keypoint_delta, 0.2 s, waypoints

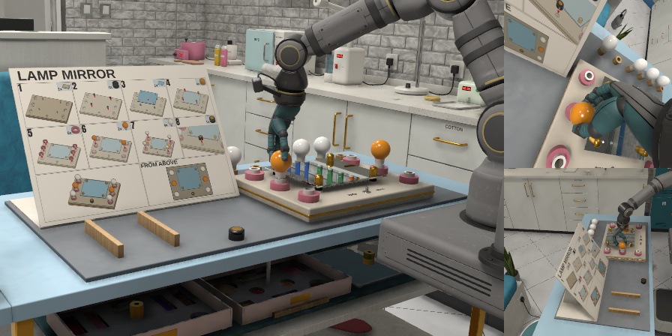R 70 292 1259, 10 89 -45, -20 46 86, 34, tips 11 14 104, 21 60 105, 5 61 105. Base. Camera 1234, 1 24 97, 100 -4 0

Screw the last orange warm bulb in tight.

R540499493398508527452494495t504517497i499493499m500491497 B500500500
